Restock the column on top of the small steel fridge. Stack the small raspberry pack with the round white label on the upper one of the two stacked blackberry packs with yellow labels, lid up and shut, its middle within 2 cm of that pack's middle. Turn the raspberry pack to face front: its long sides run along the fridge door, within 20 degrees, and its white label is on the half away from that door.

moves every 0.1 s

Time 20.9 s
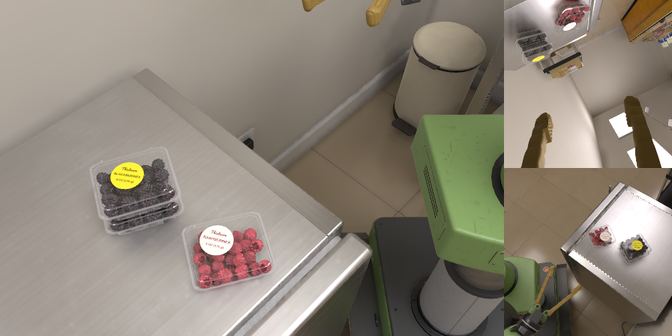C554 R532620400435507424572475436096e630521371

R500499499500500500493
R500497499500501499500
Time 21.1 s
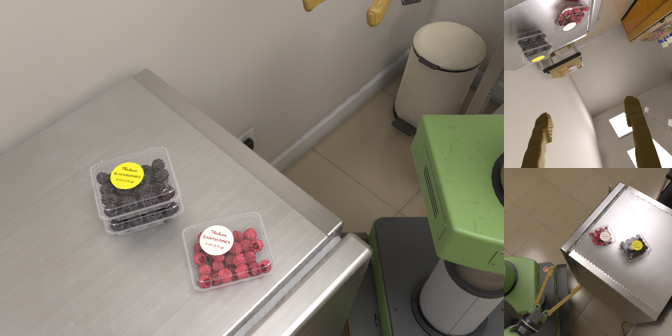C554 R532619400435507424572475436096e630521371

R500494500500503497480
R498493496501504494500
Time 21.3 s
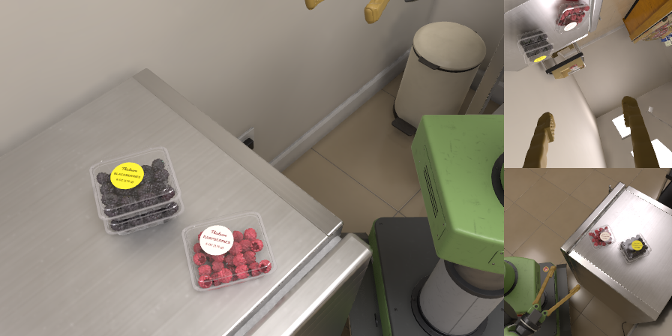C554 R532618400433509426570473434086e632521368

R493495490501503492475
R487502482502502488500
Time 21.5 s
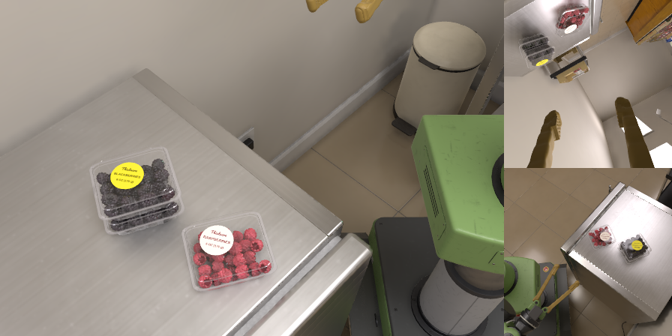C554 R530618398433514427567469432069e636521363

R480509475503502484486
R477515469504502482500
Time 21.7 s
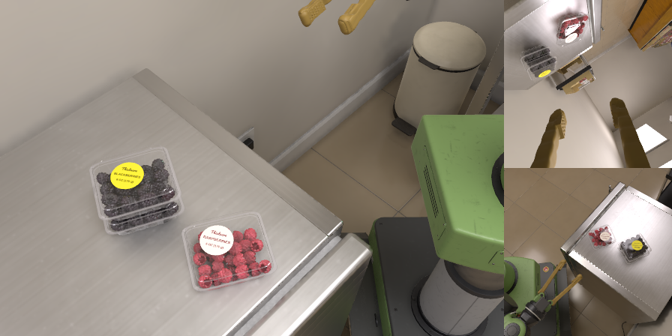C554 R526620392435525428562462431060e641522358

R475520467506503482500
R474522467508503483500
